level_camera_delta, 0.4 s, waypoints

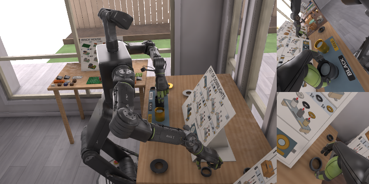R 249 883 739, -1 100 0, 100 1 3, 58, tips 15 10 124, 24 83 125, 6 83 125, -10 40 66, -21 39 60. L 69 808 1229, 1 100 2, -6 -2 100, 53, tips 15 -13 124, 24 -82 125, 6 -80 125, -10 -40 65, -21 -39 59. Base. Camera 1752, -4 52 85, 100 8 0

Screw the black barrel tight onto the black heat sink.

R500500500500500500501t500500500i500500500m500501500r500500500l500500500 L499499500500594502483t501479497i499512499m500511498r500500496l501499496 B500500500
